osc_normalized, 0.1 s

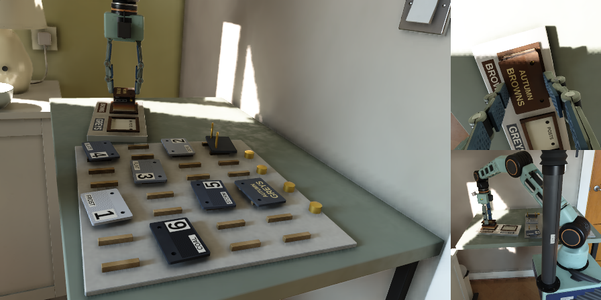R 483 396 81, 1 0 -100, 96 -29 1, 55. Base. Camera 195 -588 319, 50 78 -37, 86 -50 11

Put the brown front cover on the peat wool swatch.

[0.000, 0.000, -0.014, 0.000, 0.000, 0.000, 0.29, 0.000, 0.000, 0.000]
